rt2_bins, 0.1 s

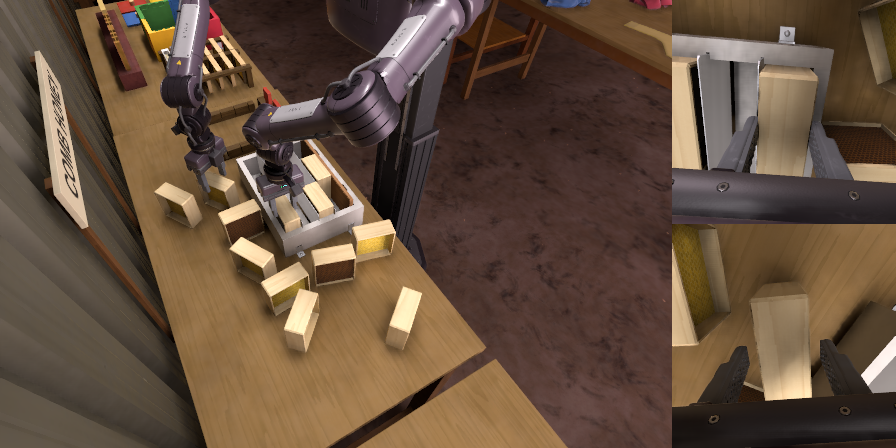R 503 -152 109, 0 0 -100, -88 -47 0, 65. L 396 66 119, 0 0 -100, 99 -12 0, 45. Base. Camera 683 703 908, -37 -51 -78, -82 58 1

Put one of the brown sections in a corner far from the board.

0 128 128 128 128 128 127 196 128 128 128 128 128 128 123 128 128 128
